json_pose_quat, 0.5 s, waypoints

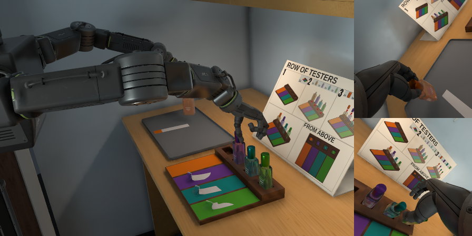R 667 -57 149, 1 -4 -100, 100 -1 1, 39, tips 12 14 104, 20 65 105, 6 65 105, -8 34 55, -18 33 50. L 595 441 136, 0 0 -100, -99 17 0, 16, tips 13 -24 104, 20 -52 105, 5 -52 105, -8 -35 48, -18 -35 43. Base. Camera 344 -901 604, 13 91 -39, 97 -19 -12
{"right": {"position": [0.667, -0.057, 0.149], "rotation": [0.015, 0.712, 0.702, -0.011], "gripper": 0.039, "thumb": [0.012, 0.014, 0.104], "index": [0.020, 0.065, 0.105], "middle": [0.006, 0.065, 0.105], "ring": [-0.008, 0.034, 0.055], "little": [-0.018, 0.033, 0.050]}, "left": {"position": [0.595, 0.441, 0.136], "rotation": [0.000, 0.646, -0.763, -0.002], "gripper": 0.016, "thumb": [0.013, -0.024, 0.104], "index": [0.020, -0.052, 0.105], "middle": [0.005, -0.052, 0.105], "ring": [-0.008, -0.035, 0.048], "little": [-0.018, -0.035, 0.043]}, "base": [0.000, 0.000, 0.000]}

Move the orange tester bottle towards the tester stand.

{"right": {"position": [0.649, -0.035, 0.173], "rotation": [-0.034, 0.727, 0.684, 0.056], "gripper": 0.061, "thumb": [0.012, 0.002, 0.104], "index": [0.020, 0.076, 0.105], "middle": [0.006, 0.076, 0.105], "little": [-0.018, 0.033, 0.049]}, "left": {"position": [0.573, 0.367, 0.134], "rotation": [0.002, 0.656, -0.755, -0.002], "gripper": 0.001, "thumb": [0.014, -0.037, 0.100], "index": [0.019, -0.046, 0.103], "middle": [0.005, -0.045, 0.102], "ring": [-0.009, -0.036, 0.047]}}
